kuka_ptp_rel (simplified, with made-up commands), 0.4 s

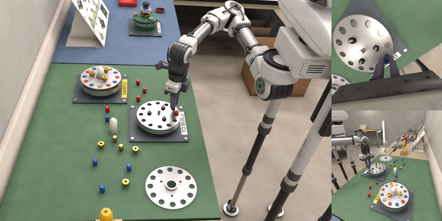R joints 79 105 -82 133 107 -86 84, 575 -56 938, 0 0 -100, -48 -88 0, 15. Torso joints 598. Base. Camera 743 895 1729, -11 -75 -65, -99 7 8

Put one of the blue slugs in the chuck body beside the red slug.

PTP_REL {A1 -0.14, A2 0.07, A3 -1.60, A4 0.50, A5 -1.08, A6 1.30, A7 0.28}
GRIP(0.4)
